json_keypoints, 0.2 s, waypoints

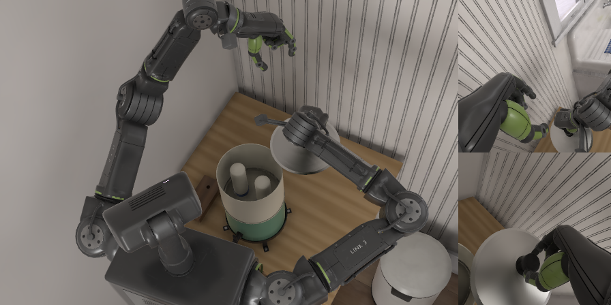R 506 -123 419, 0 0 -100, 100 6 0, 16, tips 15 25 124, 15 68 125, 6 45 63, -10 43 56, -22 42 51. L 481 -66 748, -5 -27 -96, -68 71 -17, 33, tips 15 -14 124, 15 -80 126, 6 -43 74, -10 -40 66, -21 -39 60. Base. Camera -293 -366 1771, 44 26 -86, 36 -93 -10
{"right": {"points": [505.9, -123.0, 539.4, 488.3, -124.2, 419.3, 524.5, -122.1, 419.5], "thumb": [14.8, 25.2, 124.1], "index": [14.9, 68.0, 125.3], "middle": [6.2, 44.7, 63.1], "ring": [-10.0, 43.1, 55.9], "little": [-21.9, 41.9, 50.9]}, "left": {"points": [486.4, -34.0, 863.5, 462.8, -47.5, 743.7, 498.9, -85.0, 752.5], "thumb": [15.3, -13.9, 124.3], "index": [14.8, -80.0, 125.7], "middle": [6.0, -43.2, 74.5], "ring": [-9.9, -40.1, 66.4], "little": [-21.1, -38.9, 59.7]}, "base": [0.0, 0.0, 0.000]}

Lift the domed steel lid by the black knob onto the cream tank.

{"right": {"points": [487.4, -102.1, 537.3, 477.5, -104.3, 417.2, 498.2, -99.8, 417.3], "thumb": [15.9, 47.0, 117.2], "index": [18.6, 46.5, 118.1], "middle": [6.2, 44.7, 63.0], "ring": [-10.2, 43.4, 55.8], "little": [-21.5, 41.9, 50.8]}, "left": {"points": [485.9, -34.1, 863.7, 462.5, -47.8, 743.9, 498.4, -85.1, 752.7], "thumb": [15.3, -13.6, 124.3], "index": [14.9, -80.3, 125.7], "middle": [6.0, -43.3, 73.8], "ring": [-10.0, -40.4, 65.9], "little": [-20.8, -38.8, 59.7]}, "base": [0.1, 0.0, 0.000]}
